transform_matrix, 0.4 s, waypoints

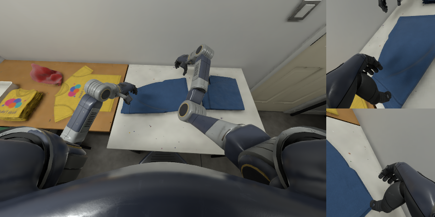R 669 -120 928, 7 0 -100, 82 57 6, 60, tips 15 9 124, 21 84 125, 4 84 126, -13 84 122, -28 87 109. L 440 183 938, 1 0 -100, -92 38 -1, 60, tips 15 -9 124, 21 -84 126, 4 -85 125, -13 -85 122, -28 -87 109. Base. Head 0 63. Camera 97 1 1475, 45 0 -89, 0 -100 0
right matrix: -0.567 0.821 0.072 0.669 0.823 0.568 0.004 -0.120 -0.037 0.061 -0.997 0.928; gripper: 0.060; thumb: 0.015 0.009 0.124; index: 0.021 0.084 0.125; middle: 0.004 0.084 0.126; ring: -0.013 0.084 0.122; little: -0.028 0.087 0.109
left matrix: -0.384 -0.923 0.005 0.440 -0.923 0.384 -0.001 0.183 -0.001 -0.005 -1.000 0.938; gripper: 0.060; thumb: 0.015 -0.009 0.124; index: 0.021 -0.084 0.126; middle: 0.004 -0.085 0.125; ring: -0.013 -0.085 0.122; little: -0.028 -0.087 0.109
base: 0.000 0.000 0.000
head: 0.000 1.099

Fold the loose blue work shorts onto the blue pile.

right matrix: -0.566 0.821 0.071 0.669 0.823 0.568 0.006 -0.120 -0.035 0.061 -0.997 0.928; index: 0.021 0.084 0.126; middle: 0.004 0.083 0.126; ring: -0.013 0.085 0.122; little: -0.028 0.088 0.109
left matrix: -0.443 -0.897 0.003 0.451 -0.897 0.443 -0.001 0.153 0.000 -0.003 -1.000 0.938; index: 0.021 -0.084 0.125; little: -0.027 -0.087 0.109
base: 0.000 0.000 0.061
